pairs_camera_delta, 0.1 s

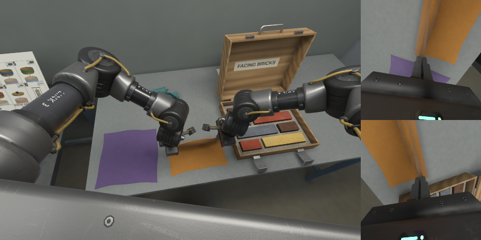R 177 78 769, -4 32 95, -15 -94 31, 2. L -41 112 745, -4 32 95, 15 94 -31, 2. Base. Head 7 57. Camera 777, 0 -54 -84

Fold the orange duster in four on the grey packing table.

R: position x=+4 y=+24 z=-4 rotation rx=+2.0 ry=-0.4 rz=+0.3 grip=-2 | L: position x=+4 y=+24 z=-4 rotation rx=+2.2 ry=-0.4 rz=+0.3 grip=-2 | head pan=+0.1 tilt=-0.1
